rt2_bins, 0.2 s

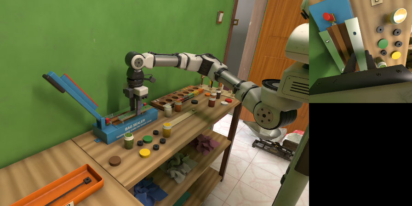R 715 240 104, 1 -1 -100, -100 1 -1, 27. Base. Camera 149 743 495, 61 -67 -42, -73 -68 4

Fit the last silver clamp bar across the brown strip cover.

0 136 130 122 128 129 131 215 128 128 128
